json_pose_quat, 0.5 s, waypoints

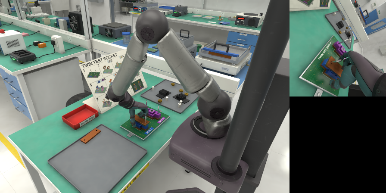R 397 13 47, -26 1 -97, -1 -100 -1, 46, tips 15 5 124, 15 89 124, 6 43 73, -10 40 65, -21 40 57. Base. Camera -96 616 680, 52 -67 -53, -79 -62 1
{"arm": {"position": [0.397, 0.013, 0.047], "rotation": [0.004, -0.991, 0.004, 0.132], "gripper": 0.046, "thumb": [0.015, 0.005, 0.124], "index": [0.015, 0.089, 0.124], "middle": [0.006, 0.043, 0.073], "ring": [-0.010, 0.040, 0.065], "little": [-0.021, 0.040, 0.057]}, "base": [0.000, 0.000, 0.000]}

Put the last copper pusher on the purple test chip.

{"arm": {"position": [0.408, 0.031, 0.117], "rotation": [-0.011, -0.986, -0.106, 0.132], "gripper": 0.047, "thumb": [0.015, 0.004, 0.124], "middle": [0.006, 0.044, 0.074], "ring": [-0.010, 0.040, 0.066], "little": [-0.021, 0.040, 0.059]}}
